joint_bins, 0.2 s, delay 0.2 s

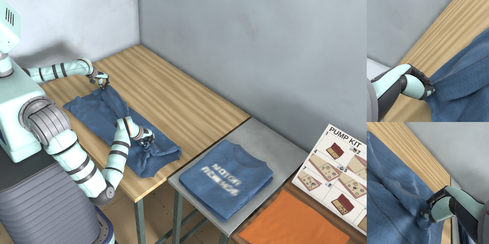R joints 8 31 -24 118 34 -93 69, 414 -221 55, 0 0 -100, 100 -9 0, 0, tips 13 35 103, 16 48 105, 3 47 104. L joints 23 34 -24 92 42 -74 52, 520 263 37, 0 0 -100, -100 0 0, 0, tips 13 -36 103, 16 -48 105, 4 -45 104. Torso joints 320. Base. Camera -207 -1027 1174, 52 49 -69, 72 -70 5

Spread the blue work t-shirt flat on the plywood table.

128 128 128 128 128 128 128 0 128 128 128 128 128 128 128 128 128 128 128 128 128 128 128 128 0 128 128 128 128 128 128 128 128 128 128 128 128 128
